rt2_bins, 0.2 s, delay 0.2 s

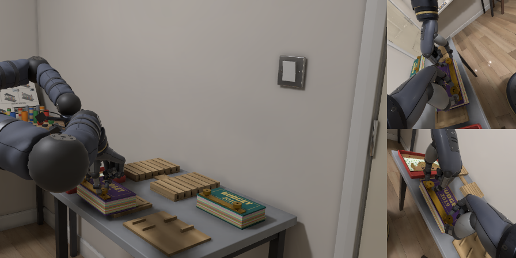R 433 -140 84, 0 0 -100, 75 66 0, 14, tips 15 26 124, 16 67 125, 6 43 74, -10 40 66, -22 39 59. L 415 -22 85, 0 0 -100, -30 95 0, 11, tips 16 -28 123, 16 -65 124, 6 -43 73, -10 -40 65, -21 -39 59. Base. Camera 104 -1150 482, 50 84 -21, 86 -51 4

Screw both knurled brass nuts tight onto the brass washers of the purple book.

0 128 128 128 128 128 128 210 128 130 128 128 126 128 128 128 128 128 128 128 128 128 128 128 128 128 128 128 128 208 128 126 128 128 131 128 128 128 128 128 128 128 128 128 128 128 128 128
